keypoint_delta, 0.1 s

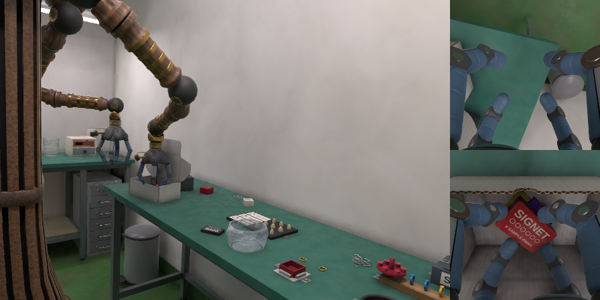R -321 391 1581, 0 100 0, -13 0 99, 69, tips 0 -45 178, 37 0 178, 0 44 178, -29 0 175. L -558 302 1700, 0 100 0, -99 0 -13, 75, tips 0 47 179, 46 0 179, 0 -47 179, -47 0 179. Base. Camera 1270, 1 12 99, 100 -6 0

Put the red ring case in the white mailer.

R500501500498500513501500487t500499500i499500500m500499500r501500500 L500500500504500501495500500t500500500i500500500m500500500r500500500 B500500500
